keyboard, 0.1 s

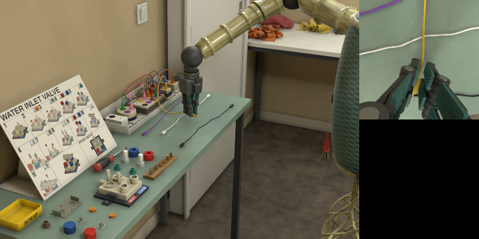R 41 853 1989, -2 100 3, 80 0 60, 10. Base. Camera 906, 0 41 91, 100 0 0

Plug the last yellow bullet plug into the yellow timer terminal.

> a22 r8 w13 i4 j2 x10
